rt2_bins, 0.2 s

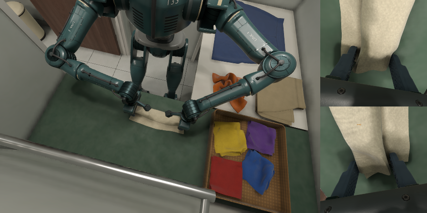R 397 -54 796, 1 0 -100, 99 -13 1, 52. L 425 203 797, -1 1 -100, -99 13 1, 55. Base. Camera 638 89 1530, -36 -2 -93, -17 99 5

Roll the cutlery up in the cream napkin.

0 128 128 128 128 128 128 156 128 128 128 128 128 128 152 128 128 128
